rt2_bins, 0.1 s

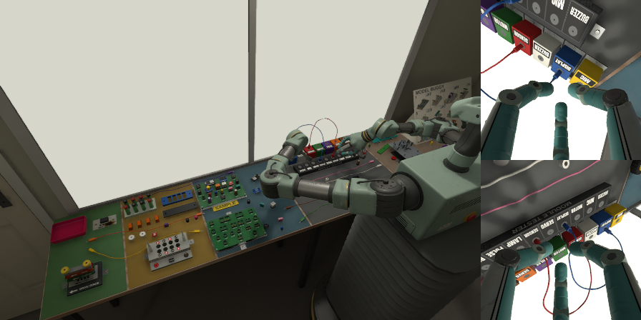R 535 -41 139, 47 38 -80, 58 56 60, 26, tips 0 -21 147, 18 11 146, -18 11 147. L 618 194 145, 55 -30 -78, -62 48 -62, 23, tips 0 19 146, 17 -10 146, -18 -10 146. Base. Camera -338 821 1099, 70 -25 -67, -35 -94 -2

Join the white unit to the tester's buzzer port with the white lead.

0 127 121 128 117 134 135 207 128 128 128 128 128 128 128 128 128 124 127 126 139 134 121 210 128 128 128 128 128 128 128 128 128 128 128 128
